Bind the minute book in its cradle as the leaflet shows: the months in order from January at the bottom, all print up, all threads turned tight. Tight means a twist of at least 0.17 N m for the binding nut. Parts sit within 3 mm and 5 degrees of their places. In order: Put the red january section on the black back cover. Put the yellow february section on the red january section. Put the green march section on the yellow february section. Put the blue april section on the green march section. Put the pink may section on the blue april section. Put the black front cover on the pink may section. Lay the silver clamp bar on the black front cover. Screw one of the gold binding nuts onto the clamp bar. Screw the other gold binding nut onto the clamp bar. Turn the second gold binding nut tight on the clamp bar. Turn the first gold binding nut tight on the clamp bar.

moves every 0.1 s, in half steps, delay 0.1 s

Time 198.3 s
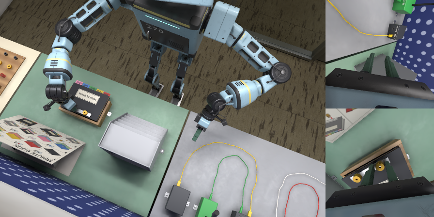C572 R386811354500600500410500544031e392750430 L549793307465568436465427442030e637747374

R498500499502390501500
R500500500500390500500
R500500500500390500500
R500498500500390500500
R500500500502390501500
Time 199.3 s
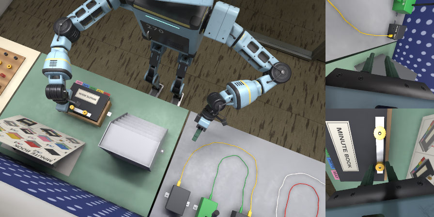C572 R386811354500600500495500400031e391748430 L549793307465568436465427442030e637747374

R500500500502388501500
R500500500500388500500
R499500502500390500500
R500500500501390503500
R500500500501396503500
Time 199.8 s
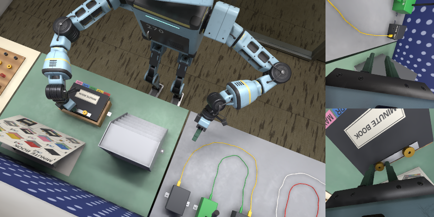C572 R386811354500600500583500445031e391747430 L549793307465568436465427442030e637747374

R500500500500436500500
R500500500501478498500
hold
R501500498500500500468
hold
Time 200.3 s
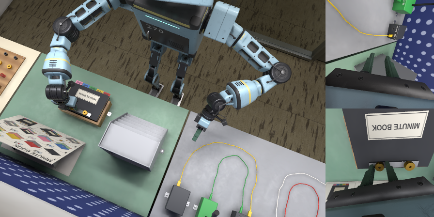C572 R386811354500600500598500481030e391746430 L549793307465568436465427442030e637747374

hold
hold
R500500500500508500500
R500500500500546500500
R500500500498588499500
